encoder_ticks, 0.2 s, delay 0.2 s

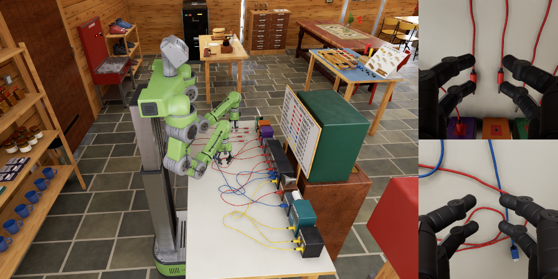R joints -52 -20 51 86 104 164 -24, 298 71 882, 1 -3 -100, -100 -3 -1, 25, tips 18 -21 147, 18 21 146, -18 20 147, -18 -21 147. L joints 34 -18 62 71 66 -155 -57, 399 412 903, 0 0 -100, 0 100 0, 30, tips 18 23 147, 18 -23 147, -18 -23 147, -18 23 147. Torso joints 724. Base. Camera 170 -1158 1918, 2 82 -57, 100 -5 -3
1456,1823,2626,3026,3233,3912,1770,25,18,-21,147,18,21,146,-18,20,147,-18,-21,147,2433,1847,2759,2852,2802,280,1395,30,18,23,147,18,-23,147,-18,-23,147,-18,23,147,724,0,0,2048

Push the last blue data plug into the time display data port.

1301,2036,2453,2971,3313,3836,1875,25,18,-21,147,18,21,147,-18,20,147,-18,-21,147,2433,1846,2760,2852,2803,279,1396,30,18,23,147,18,-23,147,-18,-23,147,-18,23,147,724,0,0,2048
